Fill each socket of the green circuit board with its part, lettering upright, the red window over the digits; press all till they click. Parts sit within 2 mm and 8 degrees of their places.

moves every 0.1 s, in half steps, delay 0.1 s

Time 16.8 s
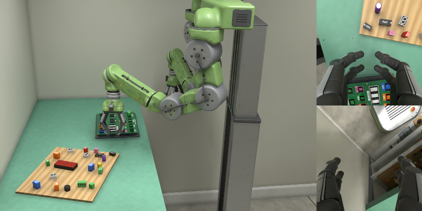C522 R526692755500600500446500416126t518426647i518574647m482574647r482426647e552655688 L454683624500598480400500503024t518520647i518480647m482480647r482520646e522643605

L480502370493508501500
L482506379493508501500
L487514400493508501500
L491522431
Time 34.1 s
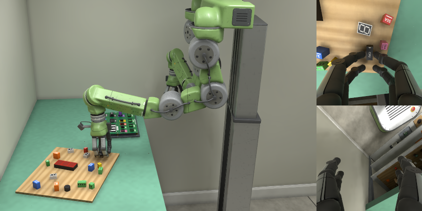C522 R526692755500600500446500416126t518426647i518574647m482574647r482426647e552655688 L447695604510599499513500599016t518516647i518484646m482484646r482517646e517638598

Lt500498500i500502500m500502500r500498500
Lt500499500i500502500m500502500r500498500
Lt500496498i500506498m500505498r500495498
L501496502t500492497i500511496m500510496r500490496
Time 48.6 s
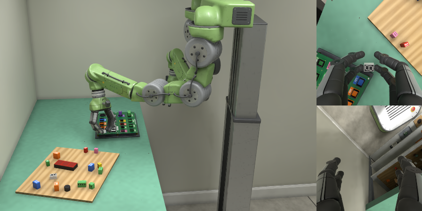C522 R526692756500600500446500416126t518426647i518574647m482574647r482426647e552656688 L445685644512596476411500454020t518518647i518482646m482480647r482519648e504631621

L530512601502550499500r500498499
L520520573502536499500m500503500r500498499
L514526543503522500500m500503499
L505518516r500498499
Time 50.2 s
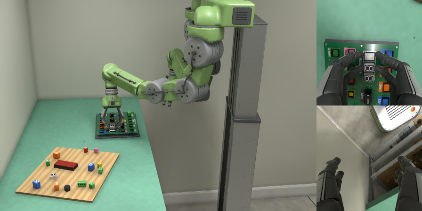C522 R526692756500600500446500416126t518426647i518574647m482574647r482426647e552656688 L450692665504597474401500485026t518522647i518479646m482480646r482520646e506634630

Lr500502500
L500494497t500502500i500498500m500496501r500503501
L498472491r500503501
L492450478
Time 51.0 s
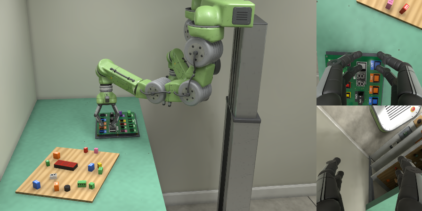C522 R526692756500600500446500416126t518426647i518574647m482574647r482426647e552656688 L443683647504597478401500484032t518525647i518476646m482476646r482524646e505632620

L450498374504500502500
L450500374504500502500
L450500374504498502500
L450500374504498502500
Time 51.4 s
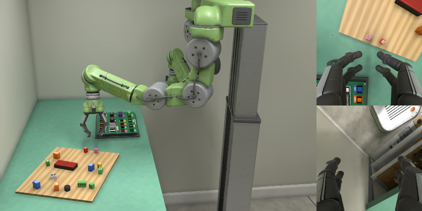C522 R526692755500600500446500416126t518426647i518574647m482574647r482426647e552656688 L433683624503598481401500483032t518525647i518476646m482476646r482524646e504633612

L450498374504498502500
L450500374504498502500
L450500374504498502500
L450498374504500502500
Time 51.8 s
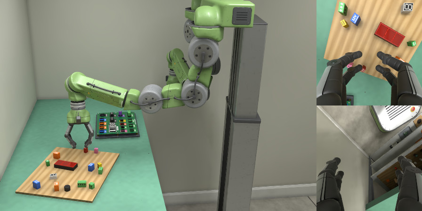C522 R526692755500600500446500416126t518426647i518574647m482574647r482426647e552656688 L423684598503599485402500482032t518525647i518476646m482476646r482524646e498633601

L450498374504500502500
L451500375504498502500
L453504384503498503500
L457508396503498503500
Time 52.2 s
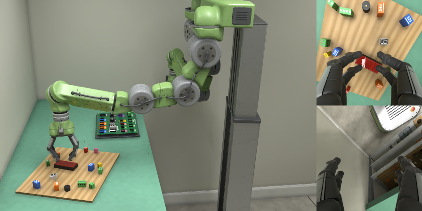C522 R526691755500600500446500416126t518426647i518574647m482574647r482426647e552656688 L411684569503599488402501481032t518525647i518476646m482476646r482524646e485627587

L470518424503500503500
L482524453
L494518479
hold
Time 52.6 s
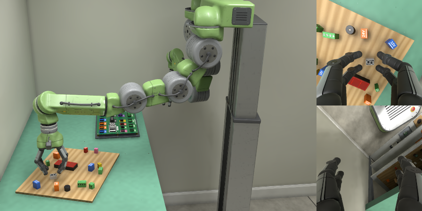C522 R526691755500600500446500416126t518426647i518574647m482574647r482426647e552656688 L406688557503599490402501481032t518525647i518476646m482476646r482524646e480624581

hold
hold
hold
hold
L501512502500498500500
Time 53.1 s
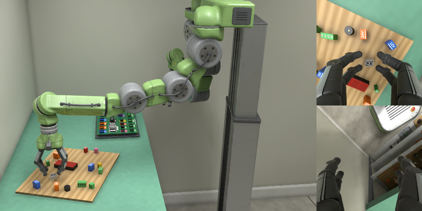C522 R526691755500600500446500416126t518426647i518574647m482574647r482426647e552656688 L406688557502599490402500481032t518525647i518476646m482476646r482524646e480624581

L500526503500496500500t500497500i500502500m500502500r500498500
L501532502t500497499i500503499m500504499r500496499
L501530502t500494498i500509498m500509498r500491498
L503520500t500496500i500503500m500503500r500496500
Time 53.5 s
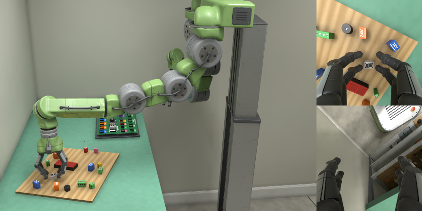C522 R526691755500600500446500416126t518426647i518574647m482574647r482426647e552656688 L406694557502599490402500479027t518522646i518478646m482478646r482522646e480626581

L503510500t500500501i500499501m500499501r500501501
Lt500500501i500501500m500502500r500498500
Lt500496498i500507498m500508497r500492497
Lt500491497i500513496m500514496r500486496
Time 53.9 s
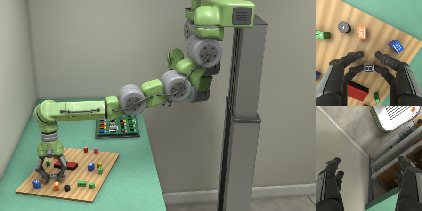C522 R526691755500600500446500416126t518426647i518574647m482574647r482426647e552656688 L406696557502599490402500479022t518519646i518481646m482480646r482519646e480626581

L501494502r500487496
L504474505i500506498
L510454515t500506503i500491504m500500501r500501501
L525446547
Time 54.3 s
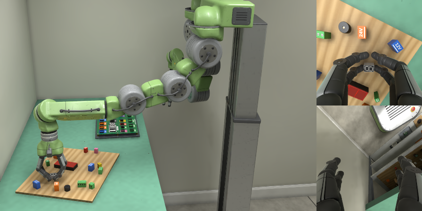C522 R526691755500600500446500416126t518426647i518574647m482574647r482426647e552656688 L406694558502599490402500479003t518511644i518492642m482482646r482518646e480626581

L539454581
L549472606502502499500
L555488617m500502500e551524551
Re500500500 L556500621500504497500r500499500e551520551
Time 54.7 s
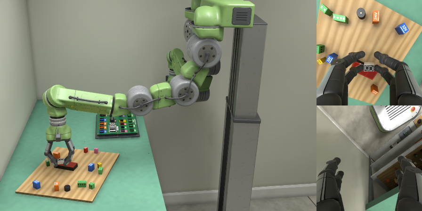C522 R526691755500600500446500416126t518426647i518574647m482574647r482426647e552656688 L412685572501599490402499480019t518518647i518482647m482480647r482520647e488630588

Re500502500 L556500621e550518550
L556502621502502499500m500502499r500498499
L558500620502502499500m500502499
L557500619
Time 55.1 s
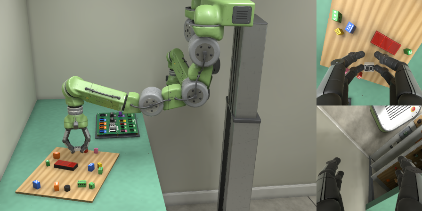C522 R526691756500600500446500416126t518426647i518574647m482574647r482426647e552656688 L425685600501599490402499482020t518518647i518482647m482481647r482520647e501635601

L557500619502502499500m500502499
L556500621502504499500m500503499r500497499
L556500621
L555500620502502499500
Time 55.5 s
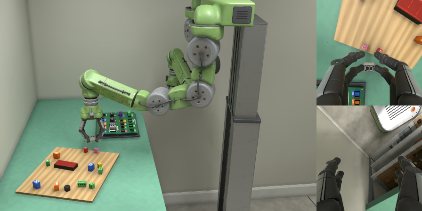C522 R526692755500600500446500416126t518426647i518574647m482574647r482426647e552656688 L435685622501599489401499483020t518518647i518482647m482481647r482519647e507637607

L555502617502502499500
L554504608502504499500
L548510598
L533520571r500497500
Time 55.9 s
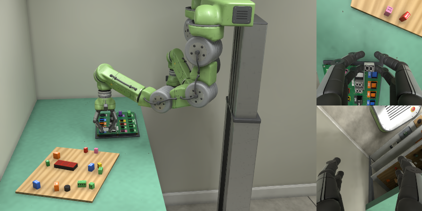C522 R526692756500600500446500416126t518426647i518574647m482574647r482426647e552656688 L447686649501599489401500486020t518518647i518482647m482481647r482519647e511638617

L521526542r500496500
L511518517m500503499
L505506503r500496499
Lm500504499
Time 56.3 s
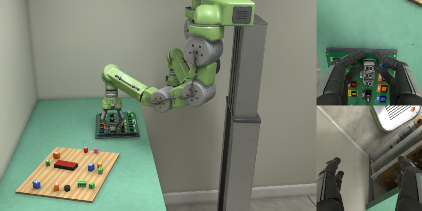C522 R526692756500600500446500416126t518426647i518574647m482574647r482426647e552656688 L451690658502599489401500486020t518518647i518482647m482481647r482519647e512640619

hold
hold
Lr500496498
L500498497
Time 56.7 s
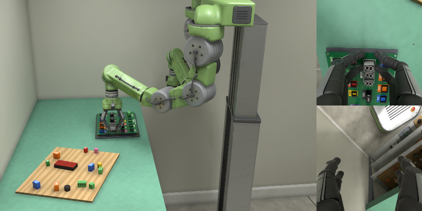C522 R526692756500600500446500416126t518426647i518574647m482574647r482426647e552656688 L451690657502599490401500486020t518518647i518482647m482481647r482519647e512640619

hold
L500498497
hold
Lm500505499
hold
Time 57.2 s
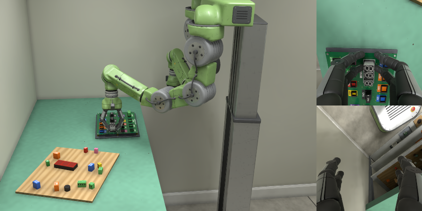C522 R526692756500600500446500416126t518426647i518574647m482574647r482426647e552656688 L451690657502599490401500486020t518518647i518482647m482481647r482519646e512640619

L502502499
L502506499500498500500
L502510499
L502510499
L503506497t500503500i500497500m500502499r500498499
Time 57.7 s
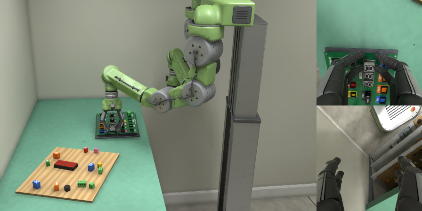C522 R526692756500600500446500416126t518426647i518574647m482574647r482426647e552656688 L451692657502599490401500485020t518518647i518482647m482481647r482519647e512641619

L502502499r500499499
L502502499t500504500i500496500m500499499r500501499
Li500497500r500501499
Lm500498499r500502500
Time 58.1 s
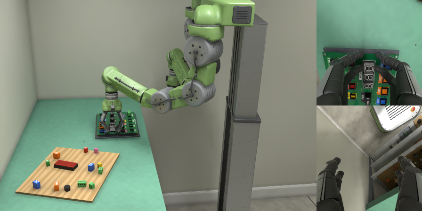C522 R526692756500600500446500416126t518426647i518574647m482574647r482426647e552656688 L451692658502599490401500485027t518522647i518479647m482480646r482520646e512641619

Lr500502500
L503490497m500498500r500502501
L503474497m500498501r500502501
L502468499t500494500i500506500m500504501r500496501
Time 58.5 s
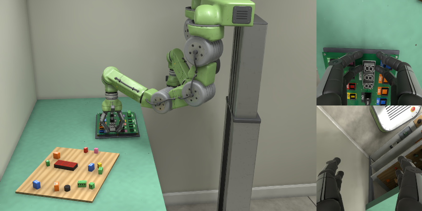C522 R526692756500600500446500416126t518426647i518574647m482574647r482426647e552656688 L451692657502599490401500485029t518523647i518477647m482479646r482522646e512641619

L502478499500502500500t500489500i500511500m500510501r500489500
L503490497t500497499i500505499m500504499r500495499
Lt500492497i500512496m500511496r500488496
L500498497t500497500i500504500m500504500r500496500
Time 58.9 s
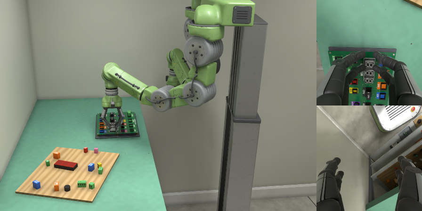C522 R526692756500600500446500416126t518426647i518574647m482574647r482426647e552656688 L451688657502599490401500486014t518516646i518485646m482485646r482515646e512639619

Lt500497499i500504499m500504499r500496499
Lt500495499i500507498m500507498r500493498
Lt500498501i500502501m500501501r500498501
Lt500499502i500501502m500500502
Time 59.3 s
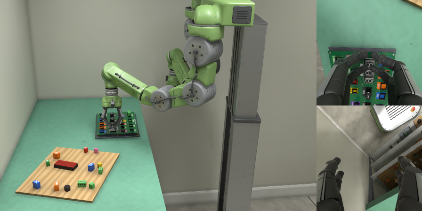C522 R526692756500600500446500416126t518426647i518574647m482574647r482426647e552656688 L451688657502599490401500486003t518511645i518491645m482491644r482509645e512639620

Lt500498501i500500502m500500502r500499502
Lt500496500i500504501m500503501r500497501
Lt500495500i500504500m500504500r500496500
Lt500499499i500502499m500501499r500498499
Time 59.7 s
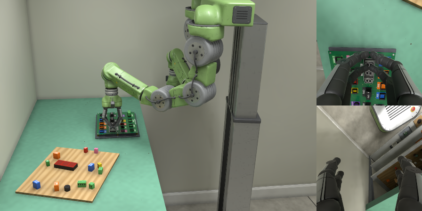C522 R526692756500600500446500416126t518426647i518574647m482574647r482426647e552656688 L451688657502599490401500486000t518507647i518493647m482492647r482507647e512639620

Lt500496498i500507497m500506497r500494497
Lt500495498m500506498r500493498
Lr500494498
hold
L502502499
L502508499
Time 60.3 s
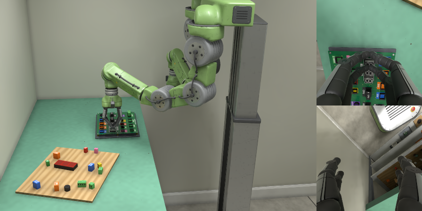C522 R526692756500600500446500416126t518426647i518574647m482574647r482426647e552656688 L451688657502599490401500486000t518506647i518494647m482493647r482505647e512639620

L503518495t500497498
L508528488i500506497
L512536486m500505498r500496498
L512548483
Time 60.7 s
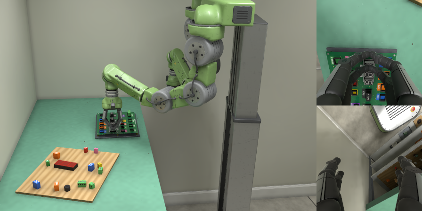C522 R526692756500600500446500416126t518426647i518574647m482574647r482426647e552656688 L451689657500600491401499486000t518507646i518494647m482493646r482505646e512640619

L512552483i500505498m500504499
hold
L507530489t500497499
L500492497
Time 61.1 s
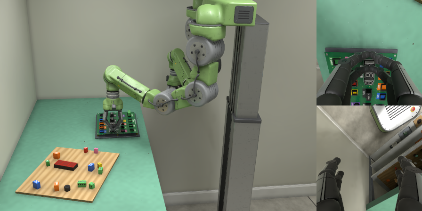C522 R527692756499600500446499416126t518426647i518574647m482574647r482426647e552656688 L451690657499600493401498486000t518507646i518494647m482494644r482507644e513642618

L496474511485500494500m500503500
L494474531479502496500r500495499
L498486540475500497500i500504498
L502500534478500498500t500497498
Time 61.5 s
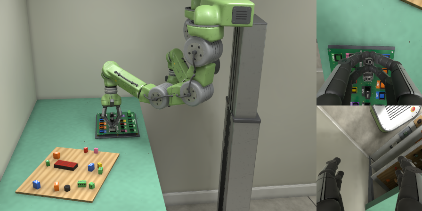C522 R526692755500600500446500416126t518426647i518574647m482574647r482426647e552656688 L450687660503599483401500486000t518507647i518494647m482493646r482506646e510637623

L502506522486500498500
L501510507
L501516494
L504524486t500498499r500496498
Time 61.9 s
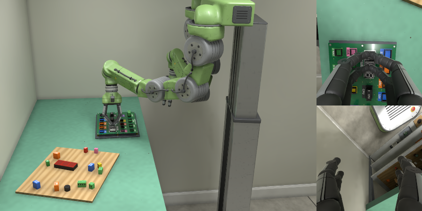C522 R526692756500600500446500416126t518426647i518574647m482574647r482426647e552656688 L450688665504597474401500486000t518507646i518494646m482493646r482506646e506633630

L509532483
L512542483m500504499
L510544484
Lm500503500
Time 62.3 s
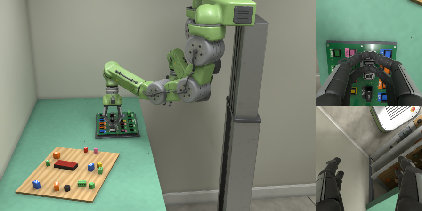C522 R527691756499600500446499416126t518426647i518574647m482574647r482426647e552656688 L450689664501597477401498486000t518507646i518494646m482494644r482506644e507635628

L507524489
L500490497r500496501
L498474510m500502501
L496476527
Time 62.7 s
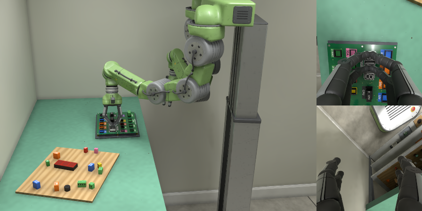C522 R526692756500600500446500416126t518426647i518574647m482574647r482426647e552656688 L450688664503597476401500486000t518507646i518494646m482493645r482506646e507634629

L499490534
L501502530
L499508518
L499512506
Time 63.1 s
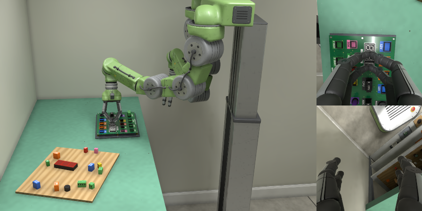C522 R526692756500600500446500416126t518426647i518574647m482574647r482426647e552656688 L449687671504597474401500486000t518507646i518494646m482493646r482506646e504631634

L502518496
L507524487
L510532484
L512542483
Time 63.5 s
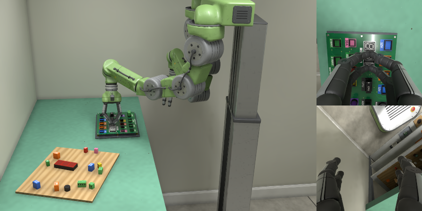C522 R526691755500600500446500416126t518426647i518574647m482574647r482426647e552656688 L449689671503597476401499486000t518507646i518494646m482493645r482505645e504632634

L512546483
Lr500497500
L508524488
L502490496
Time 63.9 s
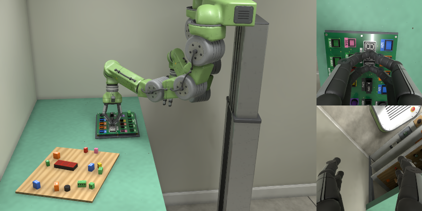C522 R527691755499600500446499416126t518426647i518574647m482574647r482426647e552656688 L449689671501598478401498486000t518507646i518494646m482494644r482507644e504634633

L494468487496504495500t500499499i500502499m500499501r500498501
L484456461508512501500t500505500i500495500m500494501r500505501
L480466427521522501500t500512500i500487500m500488501r500513501
L472484394533532499500t500513501i500485501m500487501r500514501
